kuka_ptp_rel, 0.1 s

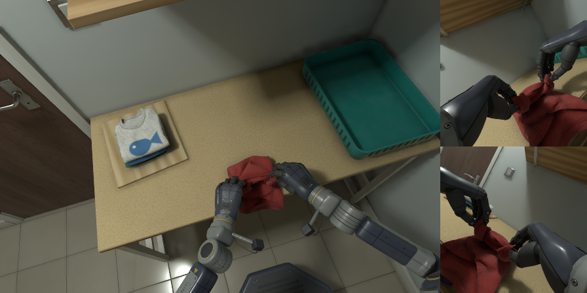R joints 87 31 -120 117 -5 -27 41, 471 -55 872, 52 36 -78, 74 26 62, 1, tips 16 40 123, 21 57 126, 4 56 125, -12 51 121, -28 53 109. L joints 80 42 -119 117 -14 -27 60, 470 61 872, 51 -37 -78, -74 27 -61, 0, tips 15 -43 123, 21 -58 126, 4 -55 125, -13 -51 121, -27 -52 110. Torso joints 530. Base. Camera 204 126 1687, 46 -4 -88, -26 -96 -9

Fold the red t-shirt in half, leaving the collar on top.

R: PTP_REL {A1 3.49, A2 0.16, A3 -4.03, A4 -0.50, A5 -4.57, A6 2.69, A7 3.49}
R: GRIP(0.0)
L: PTP_REL {A1 4.81, A2 -2.28, A3 -3.93, A4 -0.37, A5 -4.04, A6 2.18, A7 0.29}
